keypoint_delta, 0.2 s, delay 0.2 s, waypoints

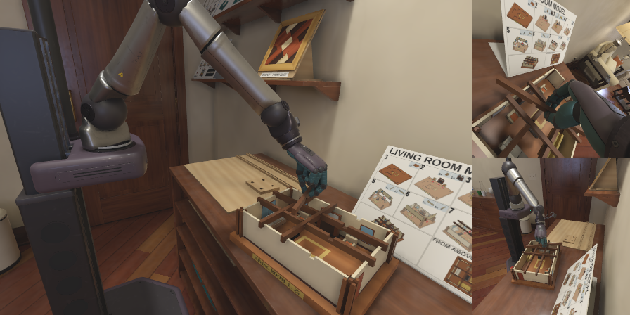R 210 291 584, 0 100 1, 85 0 -53, 5, tips 15 37 124, 23 57 126, 6 57 125, -10 43 56, -22 42 51. Base. Camera 460, 1 32 95, 100 -2 0

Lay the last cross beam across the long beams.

R528502437507499499494499499t501513496i499494497m499495498r500500500l501499500 B500499500
